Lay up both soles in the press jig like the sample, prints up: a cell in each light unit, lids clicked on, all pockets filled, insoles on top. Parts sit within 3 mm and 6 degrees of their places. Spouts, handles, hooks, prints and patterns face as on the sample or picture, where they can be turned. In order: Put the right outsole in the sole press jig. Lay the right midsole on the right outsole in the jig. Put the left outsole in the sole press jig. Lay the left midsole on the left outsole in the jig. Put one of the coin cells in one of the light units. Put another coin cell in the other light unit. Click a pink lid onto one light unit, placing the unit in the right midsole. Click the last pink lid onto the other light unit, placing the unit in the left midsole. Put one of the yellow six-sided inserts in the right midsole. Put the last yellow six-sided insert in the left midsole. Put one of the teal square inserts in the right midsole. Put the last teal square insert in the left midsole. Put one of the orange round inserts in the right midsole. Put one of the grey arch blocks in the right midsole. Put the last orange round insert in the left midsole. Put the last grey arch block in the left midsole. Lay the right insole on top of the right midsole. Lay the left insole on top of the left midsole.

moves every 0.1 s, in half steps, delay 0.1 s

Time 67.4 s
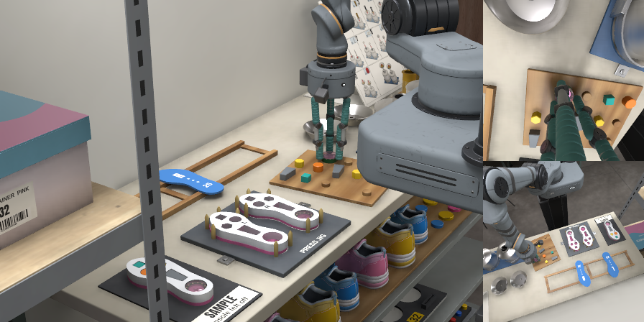C524 R544678656500600500592500539032e550547643

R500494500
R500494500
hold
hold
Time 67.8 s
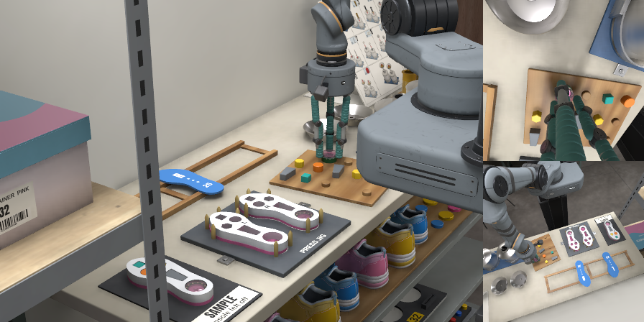C524 R544677657500600500592500539032e551546642

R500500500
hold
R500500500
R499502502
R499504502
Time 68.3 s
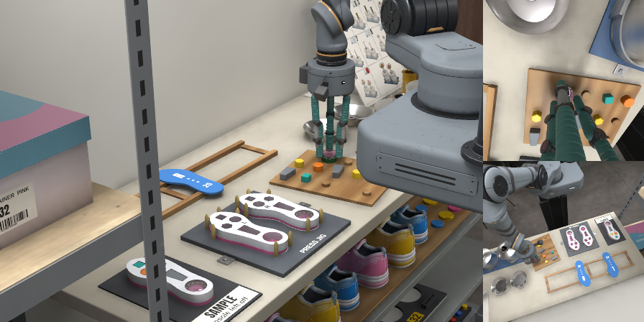C524 R544677657500600500592500539032e551546642

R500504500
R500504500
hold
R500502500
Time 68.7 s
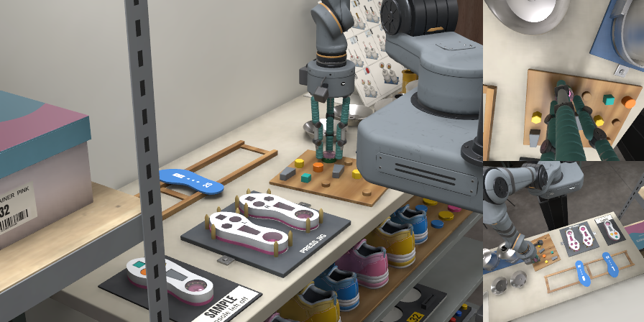C524 R544678657500600500592500539032e550547642

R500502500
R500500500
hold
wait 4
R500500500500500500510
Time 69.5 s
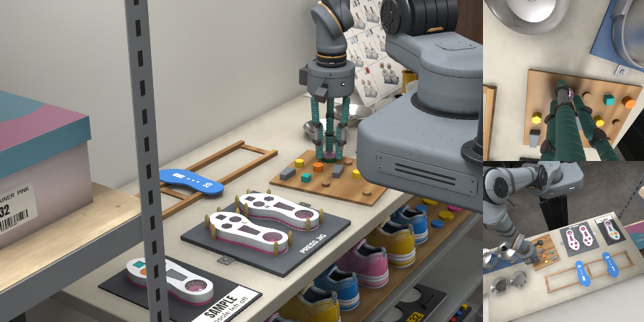C524 R544678657500600500592500539032e550547642

R500500500500500500506
hold
hold
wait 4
R500496500
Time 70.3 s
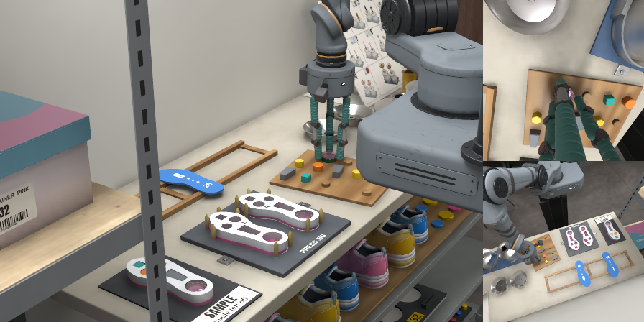C524 R544678657500600500592500539039e550547642

hold
hold
hold
R500500500500500500488
hold
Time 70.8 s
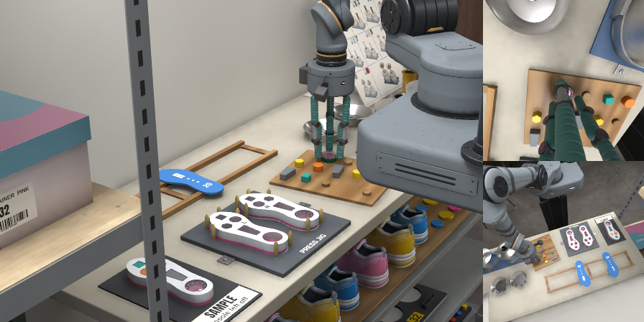C524 R544677657500600500592500539039e550546642

R500502500
hold
hold
R500502500500500500493
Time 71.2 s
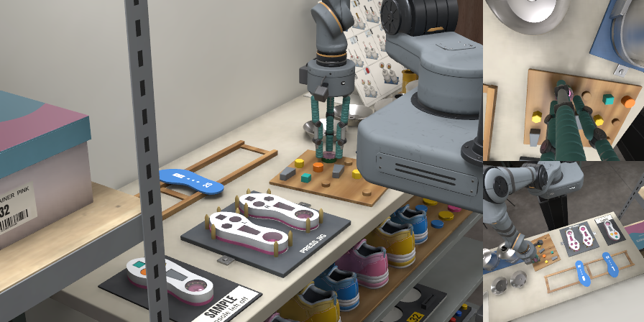C524 R544677657500600500592500539033e550546642

R500502500500500500504
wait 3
R500504500
R500508500
R500512500
R500518500
R500522500
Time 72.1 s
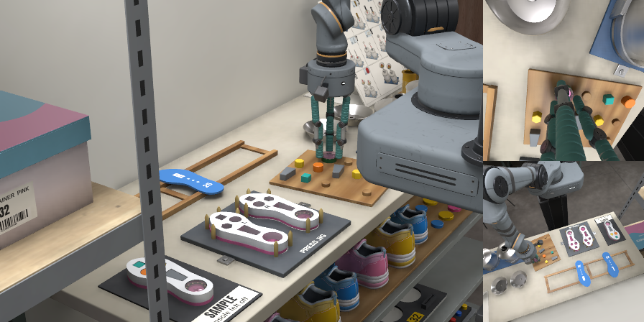C524 R544678657500600500592500539032e550547642

R500524500
hold
R500522500
R500514500
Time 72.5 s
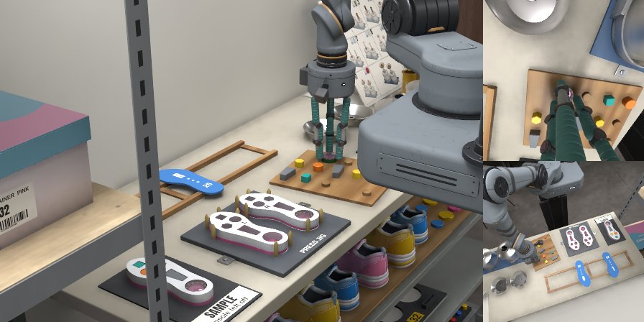C524 R544678657500600501592500540033e550547643

R500506500
R500500500
R500496500
R500496500
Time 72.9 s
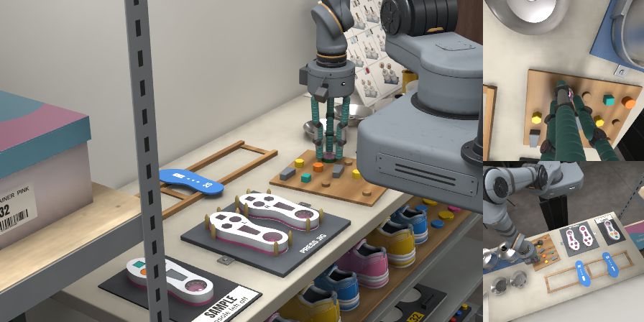C524 R544678657500600500592500539033e550547642

hold
hold
hold
R501482498
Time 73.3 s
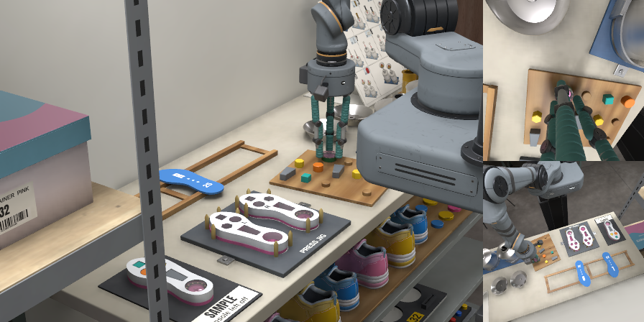C524 R544677657500600500592500539033e551546642

R498464493
R488454468
R476454437
R467468413500502500500
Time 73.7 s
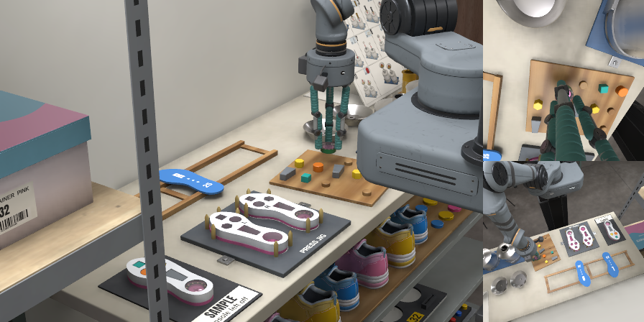C524 R543670652499600500592500539033e551540638

R463488404498504499500
R471500421498504499500e464494465
R479500442498504499500e483496466
R486498454e496498463
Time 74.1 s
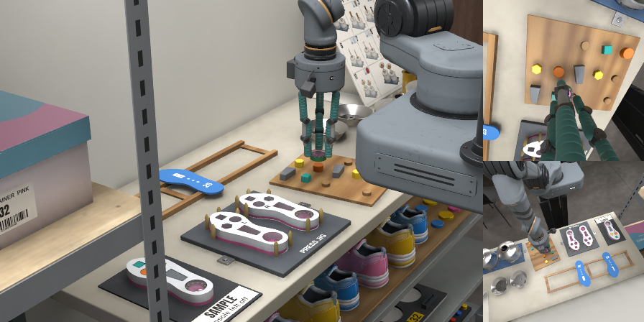C524 R536667634500600501593499537033e542535628

R484496456498502501500
R477498443498502501500
R470500423500504500500
R464500407500504500500
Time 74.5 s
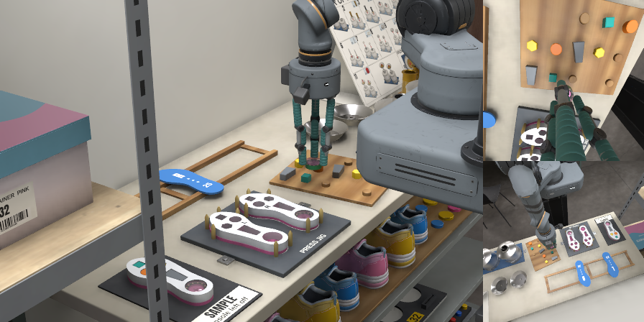C524 R532667623500600500594500535033e540534619

R463498398498504499500
R461498395498504501500
R461500397498504501500
R461500397498504501500
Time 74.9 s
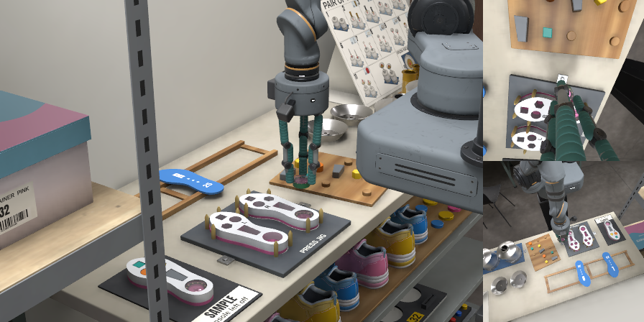C524 R524667601500600501595500532033e533534600

R459500395498504499500
R459500395498504499500
R459500397498504499500
R462502402499504502500
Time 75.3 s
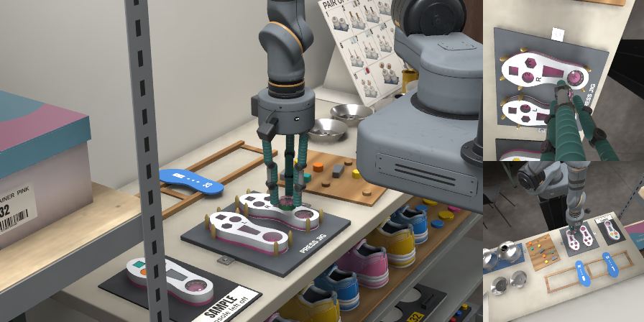C524 R516667578500600500596500528033e525534581

R468508414
R476514437498502499500
R488520470
R494520492
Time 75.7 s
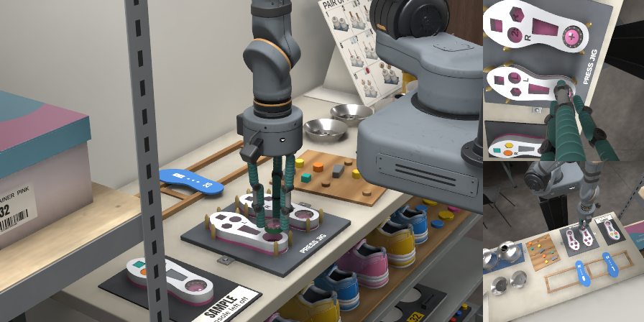C524 R510669561501600500596499526033e518536565

hold
R501502502
hold
hold
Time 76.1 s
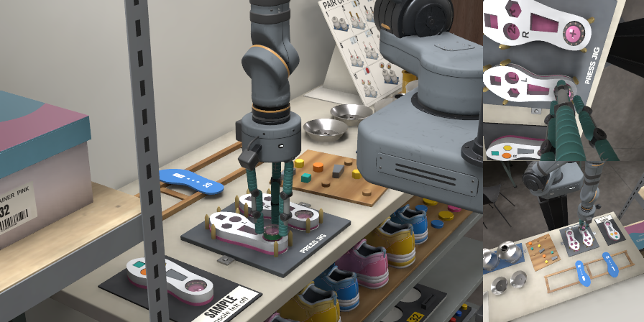C524 R509671561500600499596500526033e518539565

hold
hold
hold
R499500502
R497502503
